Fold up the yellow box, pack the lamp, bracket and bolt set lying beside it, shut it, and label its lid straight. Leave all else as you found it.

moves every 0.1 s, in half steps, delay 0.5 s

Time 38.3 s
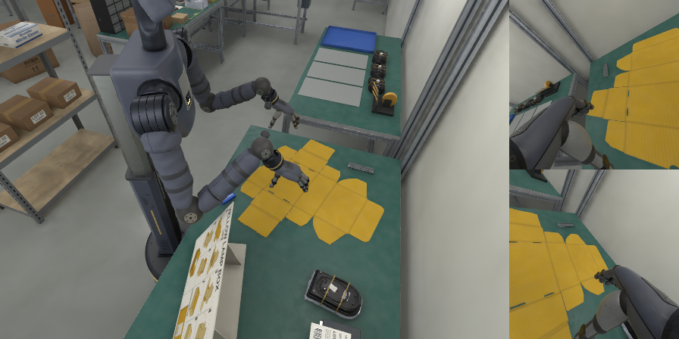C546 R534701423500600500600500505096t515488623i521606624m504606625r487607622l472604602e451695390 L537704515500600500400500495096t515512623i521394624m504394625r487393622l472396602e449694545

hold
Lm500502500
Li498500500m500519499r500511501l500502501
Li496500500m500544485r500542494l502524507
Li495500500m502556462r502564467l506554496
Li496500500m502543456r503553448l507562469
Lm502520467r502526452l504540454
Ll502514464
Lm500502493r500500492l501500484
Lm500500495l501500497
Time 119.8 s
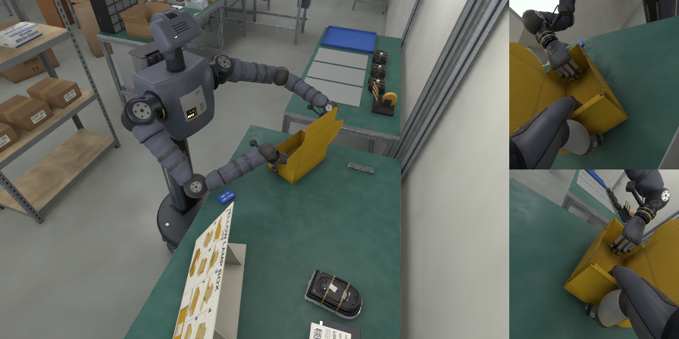C546 R533745483503600498571500571007t516534623i521554622m504559623r488565621l472562609e449713430 L575745522504600501568497573010t515466624i520444623m504439624r487433621l473441609e538683589

Ri499493497r500498499
Rr500498499
hold
R504514493507498502500r500499500 L501518504503500506500t502484495i500502500m500502500r500501500
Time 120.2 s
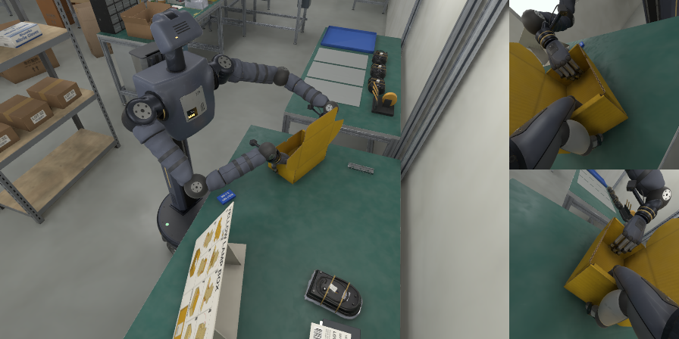C546 R533745483501600497571501571005t516536622i521555623m504557622r488562621l472562609e449712430 L575745522503600500568497573010t515466625i520444623m504439624r487433621l473441609e538683589

R506502480507496502500 L496506499503502506500t503474490i500507498m500504499r500502500
R511498459506490500500t503527488i500489496m500496500l500497500 L488502484503496506500t504467484i500512495m500507497r500503499
R514498437507484499500 L479504464501484504500m500505498r500503499
R514500422507480499500i500487495m500495499r500499500l500497500 L473504449500478503500t504469485i499513495m500504499r501503499l500502499
R513500418507480499500t503527488i499487495 L471506444499478504500
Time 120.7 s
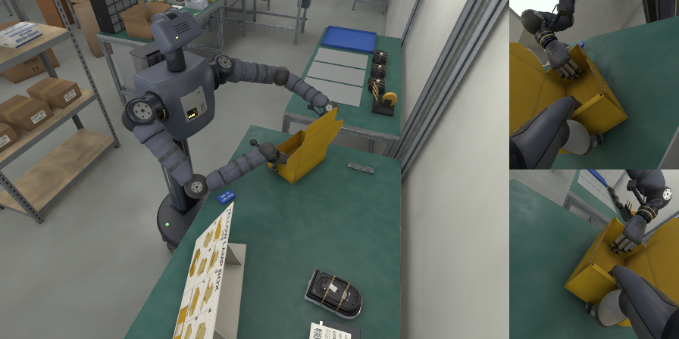C546 R533745483501600497571502571005t516536622i520555623m505557622r488559620l472562609e450712430 L575745522503600501568497573010t515466624i520443623m504439624r487433621l473441609e538683589

R514502422506480500500 L474506444499478504500
R514502425506478500500 L474506447500476503500t503471486e502502493
R512504444504484499500t503528487r500499500 L478510460500482503500t503473487i500512495e501500496
R506508469503492500500t503526488 L488512479500490503500t503475489i500510496m500502499
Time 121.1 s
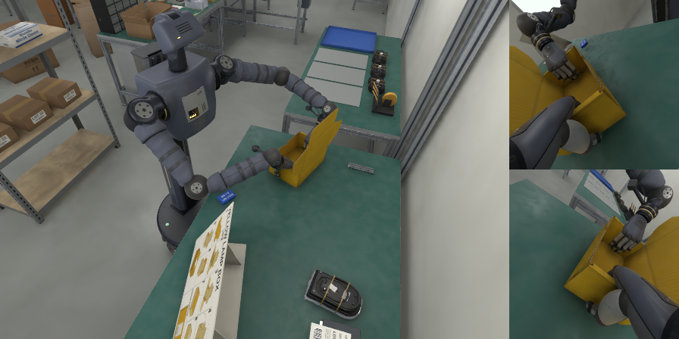C546 R535745473500600497563502578004t516537622i521556623m505557623r488559620l472559609e450710426 L573745518503600502563497577004t515462624i521444624m504443623r487436620l473441609e538683590

R503508486t501513495i500494498m500498499 L494514491t501488496i500505499m500501500
Rt500499500i500500499m500500499r500501500 Lt500499500i500499500m500499500
Rt500498500i500501500m500501500r500502500l500502500 Lt500501500i500498500m500498500r500498500l500498500
Lt500501499i500497500m500497500r500499500l500497500
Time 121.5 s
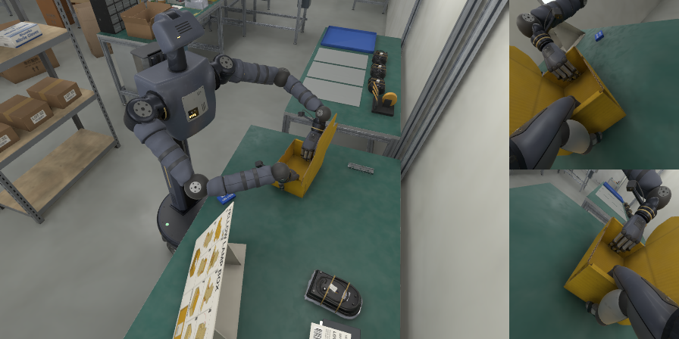C546 R538745456500600498549501587004t516537623i520556624m505557623r488558620l472559609e451704422 L567745507502600503550497587004t515462624i520444624m504443623r488437620l473443608e538684589

R500510494r500499500 L500514497500500503500t500500499m500499500r500501500
Rt500499500i500501500m500502500r500501500l500502500 Lr500504500
R500508494t499490500i500510500m500510501r500508501l500509500 L500512500t500510500i500487502m500492501r500494501l499488501
R500506494t499487501i500511501r500510501 L500510500t500511500i500483502m500490501r500494501l500490501
